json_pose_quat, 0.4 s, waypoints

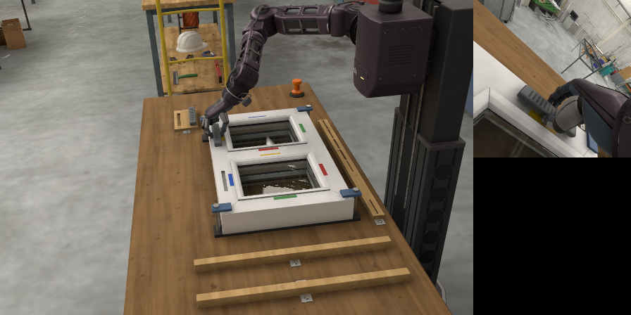R 534 -81 926, 2 1 -100, 100 -1 2, 18, tips 12 25 104, 19 55 105, 5 55 104, -9 36 47, -18 35 43. Base. Camera 595 1303 1675, -7 -85 -52, -99 12 -5
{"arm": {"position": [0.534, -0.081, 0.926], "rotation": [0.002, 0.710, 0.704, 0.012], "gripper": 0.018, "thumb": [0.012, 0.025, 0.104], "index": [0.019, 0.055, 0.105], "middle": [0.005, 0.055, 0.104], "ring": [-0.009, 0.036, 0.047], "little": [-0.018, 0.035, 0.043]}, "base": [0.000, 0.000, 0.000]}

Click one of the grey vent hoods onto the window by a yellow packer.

{"arm": {"position": [0.533, -0.082, 0.922], "rotation": [-0.001, 0.710, 0.704, 0.006], "gripper": 0.003, "thumb": [0.016, 0.055, 0.090], "index": [0.018, 0.041, 0.100], "middle": [0.004, 0.042, 0.098], "ring": [-0.009, 0.036, 0.046]}}
